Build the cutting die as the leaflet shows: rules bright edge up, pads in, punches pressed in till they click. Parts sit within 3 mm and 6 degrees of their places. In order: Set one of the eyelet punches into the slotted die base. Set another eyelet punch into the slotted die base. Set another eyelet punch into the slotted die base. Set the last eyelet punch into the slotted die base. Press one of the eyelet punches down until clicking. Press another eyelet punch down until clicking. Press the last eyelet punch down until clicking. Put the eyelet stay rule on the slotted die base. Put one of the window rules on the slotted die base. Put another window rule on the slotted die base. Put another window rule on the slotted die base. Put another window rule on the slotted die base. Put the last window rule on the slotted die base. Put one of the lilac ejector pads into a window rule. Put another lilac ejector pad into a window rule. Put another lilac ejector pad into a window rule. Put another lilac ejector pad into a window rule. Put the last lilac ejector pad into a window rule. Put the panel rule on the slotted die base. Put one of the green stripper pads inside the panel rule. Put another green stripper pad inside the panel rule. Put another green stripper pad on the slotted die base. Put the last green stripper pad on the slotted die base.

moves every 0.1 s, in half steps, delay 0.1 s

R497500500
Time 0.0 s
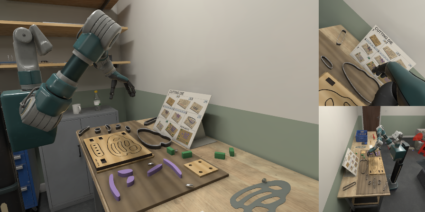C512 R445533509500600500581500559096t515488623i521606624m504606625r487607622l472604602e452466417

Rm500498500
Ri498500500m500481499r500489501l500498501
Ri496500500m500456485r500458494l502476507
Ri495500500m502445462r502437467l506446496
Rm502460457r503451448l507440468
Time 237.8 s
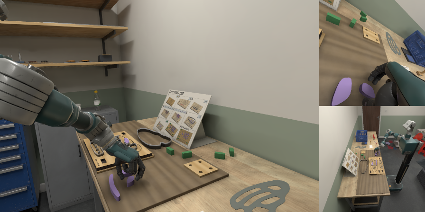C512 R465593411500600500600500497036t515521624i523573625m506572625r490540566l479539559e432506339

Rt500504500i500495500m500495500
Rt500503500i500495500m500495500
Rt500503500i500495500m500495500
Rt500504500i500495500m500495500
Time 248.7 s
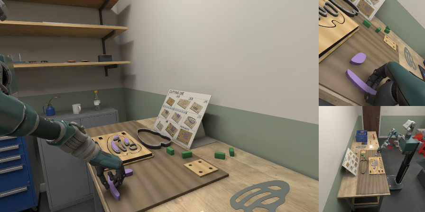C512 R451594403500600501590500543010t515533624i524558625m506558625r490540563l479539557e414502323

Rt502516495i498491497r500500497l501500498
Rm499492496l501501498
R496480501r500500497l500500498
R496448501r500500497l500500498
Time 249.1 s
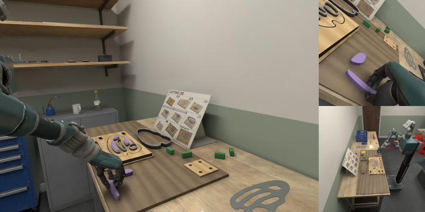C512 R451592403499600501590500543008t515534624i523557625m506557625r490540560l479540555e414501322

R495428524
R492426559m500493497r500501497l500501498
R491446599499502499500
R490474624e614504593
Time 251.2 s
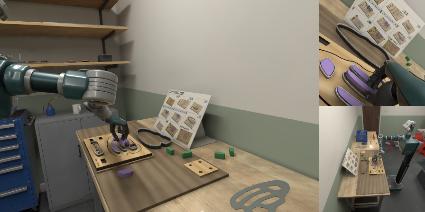C512 R442583485500600501591500541007t515535623i523557625m506557625r490542556l478542551e450511400

R496506498
R494510500
R496508501
R499506501
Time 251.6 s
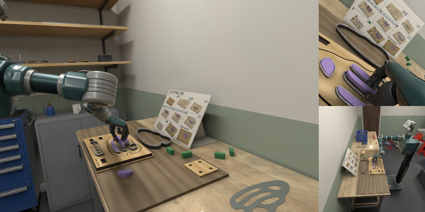C512 R442585485501600502591498541007t515535623i523557625m506557625r490542556l478542551e450512400

R499508501
R497510500m500494498r500501500
R497508500
R497504500
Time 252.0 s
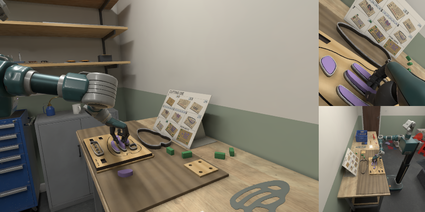C512 R442587485501600502591498542008t515535623i523557625m506557625r490543556l478542551e450513400

R497502500
hold
hold
Rt501510497i500494498m499495498
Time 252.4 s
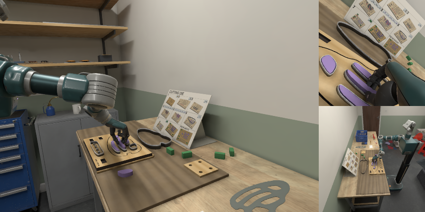C512 R442587485501600502591498541007t515535623i523557625m506557625r490543556l478542551e450514400

R499498501t500503499i500498499m500499499
Rt500499500i500501500m500501500
Rt500499500i499502500m500502500
Rt500499500i499502500m500502500
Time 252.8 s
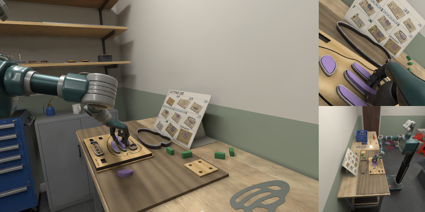C512 R442587485501600502591498541011t515533624i523559626m506559625r490543556l478542551e450514400

Rt500498500i500502500m500502500
Rt500495500i500506500m500506500r500499502l500499501
Rr500498504l500499503
Ri500504500r500497505l500499504
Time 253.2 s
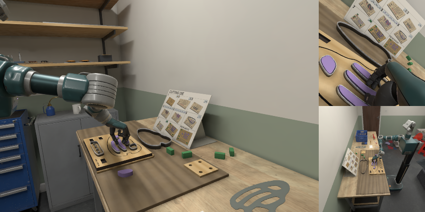C512 R442587485501600502591498541021t515528624i523564626m506564625r490542558l478541552e450514400

Rt500500501r500499506l501498506
R496496498i501500500
R499472490499494499500r500501503l501500502
R504450477499484499500t501498500i500502500m500503500r500500502l500500502e510456458
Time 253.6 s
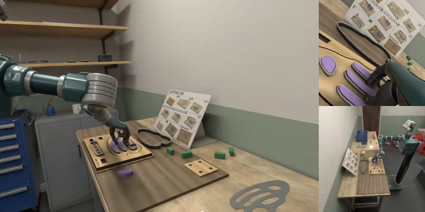C512 R442586485501600502591498542022t515528625i524565626m506566625r490541563l478539557e450513400

R511454451500464500500t500492500i500508500m500508500r500500502
R518476423499446501500t500488500i500512500m500512500
R523492405497436503500m500509500r500499501l501500501
R522496403499434501500e471454360
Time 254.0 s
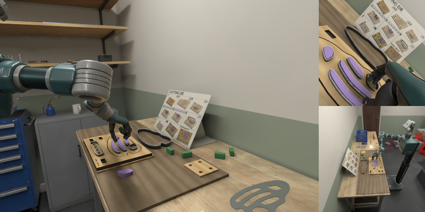C512 R447578469501600501570499571044t515518625i524576626m506577625r490541566l478539559e450503375

R520498407499434501500
R517500413499436501500
R515500428499448501500
R512500445500462500500e478454465
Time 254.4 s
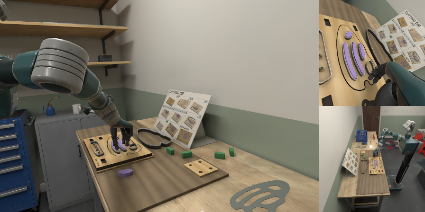C512 R451578453500600501536499593047t515516625i524578626m506578625r490540566l479539560e444495357

R508500456499468501500e486454483
R510500458499470501500e486466483
R510500455499468501500e482494473
R509500454500466500500e476522457
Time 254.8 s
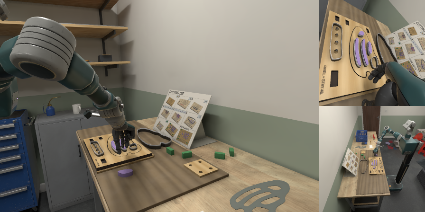C512 R454578441500600500511500599047t515516625i524578626m506578625r490540566l479539560e439487349

R507498452500464500500e473542454
R506500451497464500500e474544458
R507516446499460501500e480546467
R512540440500456500500
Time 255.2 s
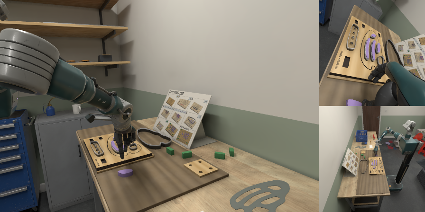C512 R457579431500600500484500599047t515516625i524578626m506578625r490540566l479539560e434495340

R510554452500466500500
R503556480
R497540497499496499500
hold
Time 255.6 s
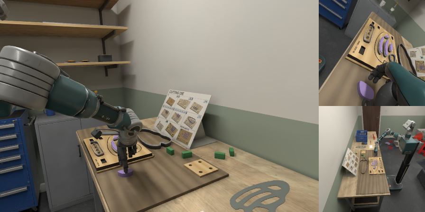C512 R458590424500600500469500595047t515516625i524578626m506578625r490540566l479539560e434501341

R497502500
hold
hold
R498504504501504499500
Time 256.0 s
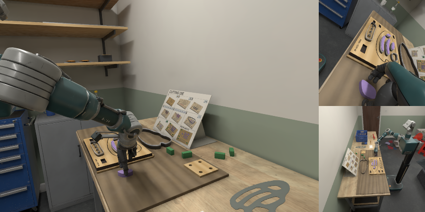C512 R458591424500600500469500595047t515516625i524578626m506578625r490540566l479539560e434501341

R500510506501508499500t500503500i500498500m500499500
R498514504501508499500t500507500i500495500m500495500
R497514503i500495500
R497508503500502500500t500506500i500494500m500495500
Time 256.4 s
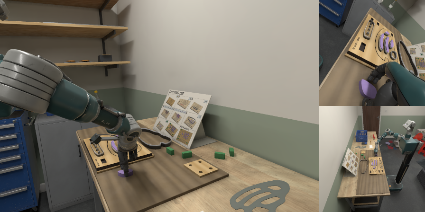C512 R459593425501600501474499596039t515521625i524574626m506575625r490540566l479539560e434501341

R499502501t500505500i500494500m500495500
Rt500505500i500494500m500495500
Rt500505500i500494500m500495500
Rt500500499i500499500m500495500
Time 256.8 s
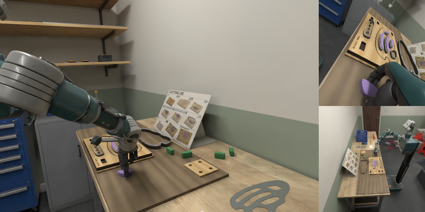C512 R459594425501600501474499597028t515525625i524569626m506569626r490540566l479539560e434502342

Rt501507498i499496499m500498499
Rt501514496i499493498m500496498r500500497l500500498
Rt502520495i499491498m500494497
R496498501i499491497m500493497r500500497l501500497
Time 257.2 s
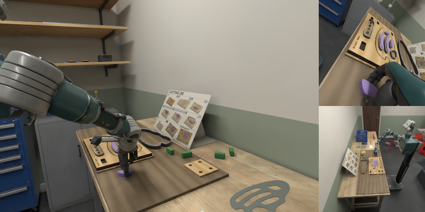C512 R459594425501600501474499597026t515527624i524568626m506568625r490540564l479540558e434502342

Ri499490497m500492497r500500497
Rr500500497l501500498
Rr500500497l500500498
R499490501
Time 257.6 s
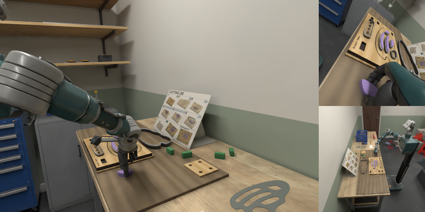C512 R459594425501600501474499597025t515527624i524567625m507567625r490540561l479540555e434502342

R497464503r500501497l500500498
R497438508500506500500e489474483
R496424525500520500500r500501498l500501498e492468486
R497432541500534500500
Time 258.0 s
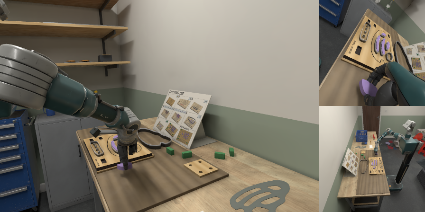C512 R459583427501600501480499598025t515527624i524567625m507567625r490540558l479540553e433497339

R498460551499542499500
R500486555499544499500r500501499l500501499
R498496557500544500500
R497498555500544500500e522500529
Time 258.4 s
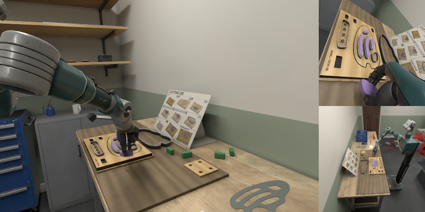C512 R459578436501600500507500600025t515527624i524567625m507567625r490541557l478541552e435494342

R495498554500544500500t503517495r499501499l500501499e518526522
R495500556500550500500
R499498566501558499500
R500498576501562499500e533542565
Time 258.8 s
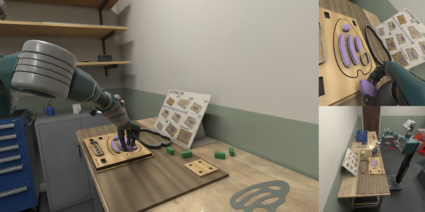C512 R459578450500600499545501589025t515527624i524567625m507567625r490542556l478542551e441498352

R502498578501562499500
R500498576500562497500
R499496575500564497500
R496502572500560500500
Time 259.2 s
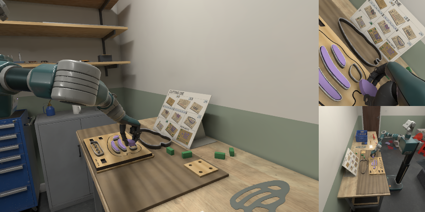C512 R459578466500600500580500560025t515527624i524567625m507567625r490542556l478542551e448506371

R496508566500556500500e516522605
R497518549499542499500
R498532530499526499500
R498530513500512500500
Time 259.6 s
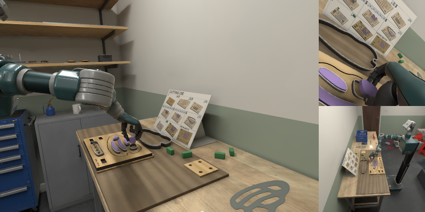C512 R459582477499600499595501533025t515527624i524567625m507567625r490542556l478542551e450512389

hold
hold
R496498501500500497500
hold
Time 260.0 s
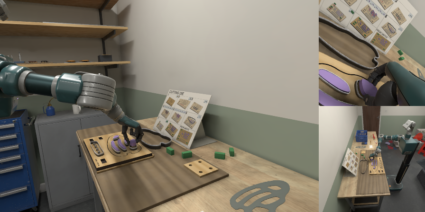C512 R459584478500600500595500531025t515527624i524567625m507567625r490542556l478542551e450513390

R497500503500500500500
hold
hold
R497500500
R497502500503498500500
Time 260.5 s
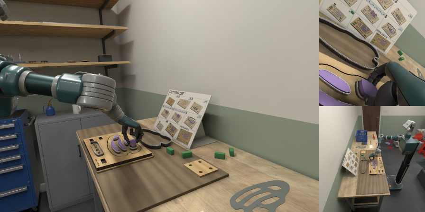C512 R459584478500600500595500531025t515527624i524567625m507567625r490542556l478542551e450513390

R499506501
R499508501
R496508501
R496508501
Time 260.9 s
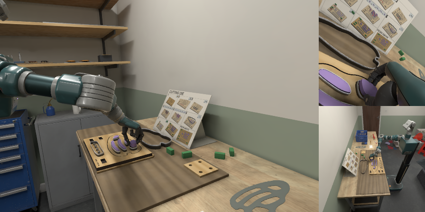C512 R459585478499600501595500532025t515527624i524567625m507567625r490542556l478542551e450514390

R497508500
R497506500
R497504500
hold
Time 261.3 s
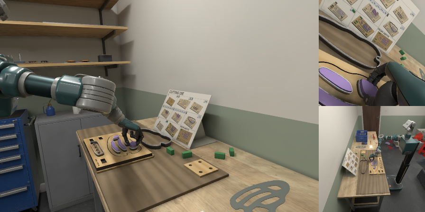C512 R459587478499600501595500532025t515527624i524567625m507567625r490542556l478542551e450515390

hold
Rt501512497i499493498m499495498r500501500
R497498500t500504500i500498500m500499500r500501500
Rt500499500i500501500m500501500r500499500
R499498501t500499500i500501500m500501500r500499500
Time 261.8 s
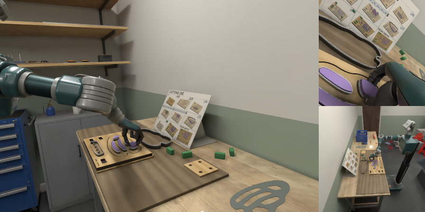C512 R459587478499600501595500532027t515526625i525568626m507568625r490543556l478542551e450515390

Rt500499500i500502500m500502500
Rt500499500i500502500m500502500
Rt500496500i500504500m500504500r500500502l500499501
Rm500504500l500499503
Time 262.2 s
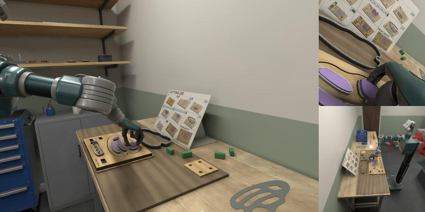C512 R459587478499600501595500532031t515524625i525570626m507570625r490542556l478542551e450515390

Ri499502500m500502501r500499506l501498505
Rr500499504l501497504
R497496500l501499504
R496484501r500500502l501499504
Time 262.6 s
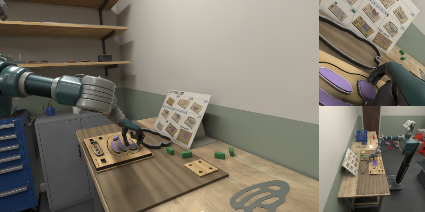C512 R459587478499600501595500532037t515521625i524573626m507573626r490541561l478540556e450515390

R496470501t500504500i500496500m500496500r500500505
R497460500t500506500i500494500m500494500
R497458500t500506500i500494500m500494500e504474496
R499472501t500505500i500495500m500495500
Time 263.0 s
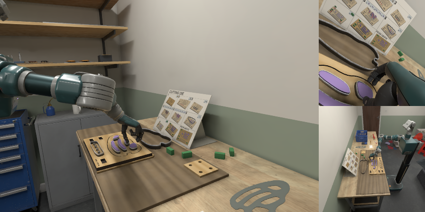C512 R459580478499600501595500532029t515525625i524569626m507569626r490540566l479539559e450511389

Rt500505499i500497500m500496499r500500499
Rt500502500r500499500
Rm500499500
hold
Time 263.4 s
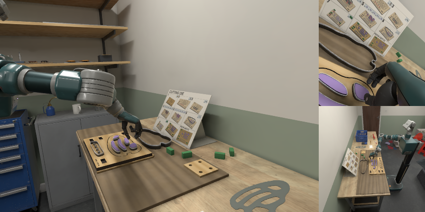C512 R459578478499600501595500532020t515529625i524565626m507564625r490540566l479539560e451510389

B506500500
Rr500501500 B516500500
R500500503 B527500500
B536500501
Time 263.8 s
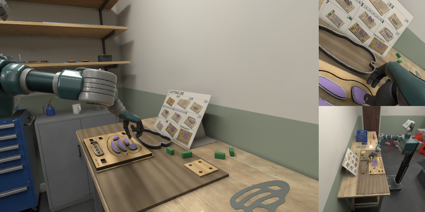C512 R464578481500600501595500532020t515529625i524565626m507564626r490540566l479539560e456510392

B543501501
B545501501
B543500500
B538500500
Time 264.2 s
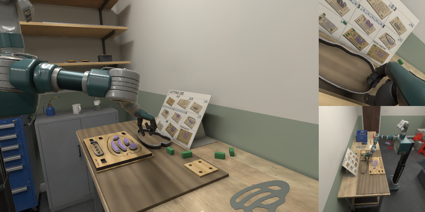C512 R481578491499600501595500532020t515529625i524565626m507564626r490540566l479539560e472510401

B530500500
B520500501
B509500501
hold
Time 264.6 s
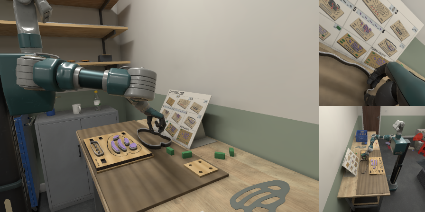C512 R489578495499600501595500532020t515529625i524565626m507564626r490540566l479539560e480510405

hold
R505498531497496508500 B500500500
R516502567491490520500
R524502601486484529500
